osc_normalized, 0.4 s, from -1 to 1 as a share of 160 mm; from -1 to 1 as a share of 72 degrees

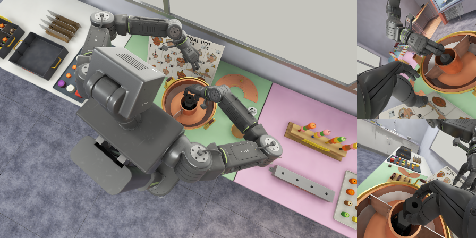R 347 -9 225, -28 12 -95, 15 98 8, 38, tips 12 13 104, 20 64 106, 5 63 105, -8 35 47, -18 35 42. L 472 86 275, 8 -9 -99, 14 99 -8, 47, tips 13 -9 105, 20 -69 105, 5 -69 105, -9 -34 55, -18 -33 50. Base. Camera 16 -204 1228, 20 17 -96, 63 -78 0

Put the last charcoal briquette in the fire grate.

[0.006, 0.002, -0.006, 0.002, -0.002, 0.004, 0.42, 0.000, 0.000, 0.000, 0.000, 0.000, 0.000, 0.000, 0.000, 0.000, 0.000, 0.000, 0.000, 0.000, 0.000, 0.000, 0.000, 0.000, 0.000, 0.000, 0.000, 0.000, -0.18, 0.000, 0.000, 0.000, 0.000, 0.000, 0.000, 0.000, 0.000, 0.000, 0.000, 0.000, 0.000, 0.000, 0.000, 0.000, 0.000, 0.000, 0.000]
